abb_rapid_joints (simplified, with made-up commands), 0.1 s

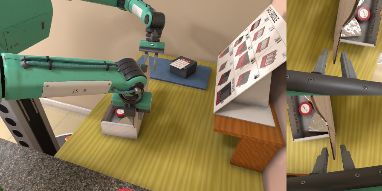R joints 92 39 -111 91 109 -58 -53, 619 -160 173, -6 34 -94, 99 10 -3, 27. L joints 68 45 -78 99 87 -72 -35, 593 163 175, 0 -35 -94, -100 -8 2, 28. Torso joints 812. Base. Camera 771 -601 617, -21 76 -61, 96 27 0
T_ROB_R: MoveAbsJ [92.0,39.1,-111.1,90.6,109.1,-58.1,-52.5], v10, fine, tool0;
T_ROB_R: g_MoveTo 27.2;
T_ROB_L: MoveAbsJ [68.4,44.9,-78.4,99.1,86.9,-72.1,-34.6], v10, fine, tool0;
T_ROB_L: g_MoveTo 28.2;
Set_torso [812.3];
Set_base [0.0,0.0,0.0];

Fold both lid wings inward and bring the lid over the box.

T_ROB_R: MoveAbsJ [92.0,39.2,-111.1,90.7,109.1,-58.1,-52.5], v10, fine, tool0;
T_ROB_R: g_MoveTo 4.3;
T_ROB_L: MoveAbsJ [68.5,44.9,-78.3,99.0,87.0,-72.2,-34.7], v10, fine, tool0;
T_ROB_L: g_MoveTo 0.8;
